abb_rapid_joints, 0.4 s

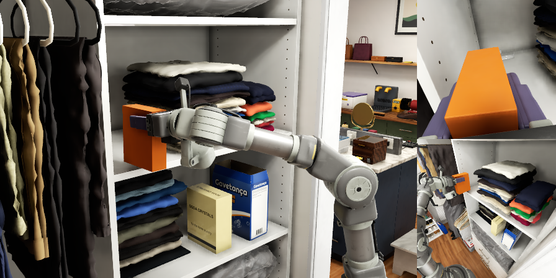R joints -79 6 -25 68 -69 54 -114, 461 338 1646, 99 7 -8, 7 -100 0, 48. Torso joints 189. Camera -425 895 1859, 73 -63 -25, -65 -76 -1
MoveAbsJ [-78.8,5.9,-25.1,68.4,-69.4,54.1,-113.8], vmax, fine, tool0;
g_MoveTo 48.3;
Set_torso [189.3];

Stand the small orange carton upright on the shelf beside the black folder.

MoveAbsJ [-84.6,-13.4,-22.5,99.3,-85.9,47.5,-98.7], vmax, fine, tool0;
g_MoveTo 40.6;
